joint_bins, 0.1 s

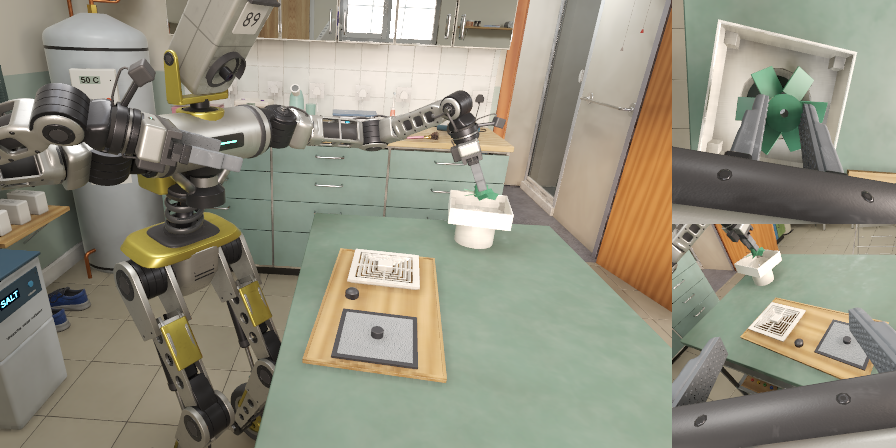R joints 60 94 -34 129 -33 46 -38, 350 -183 1163, 38 87 -31, 92 -40 0, 110. L joints 64 68 -40 87 -117 94 33, 510 493 1000, 39 18 -91, 41 -91 0, 29. Torso joints 357. Base. Camera 897 -596 1334, -57 73 -39, 78 63 4

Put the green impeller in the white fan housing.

128 128 128 128 128 128 128 255 124 130 128 129 128 124 128 0 128 128 128 128
